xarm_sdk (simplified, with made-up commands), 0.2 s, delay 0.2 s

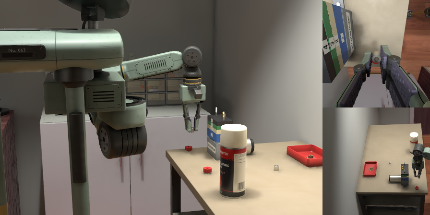R 504 275 107, 1 0 -100, -100 -1 -1, 15. Base. Camera 93 -1206 486, 20 96 -20, 98 -20 -1
arm.set_servo_cartesian([504.3, 275.4, 106.5, -179.6, 0.0, -89.5])
arm.set_gripper_position(105)
base.move(0.0, 0.0, 0.0)

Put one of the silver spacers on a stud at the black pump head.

arm.set_servo_cartesian([517.2, 276.6, 200.6, -179.8, -0.1, -89.4])
arm.set_gripper_position(0)
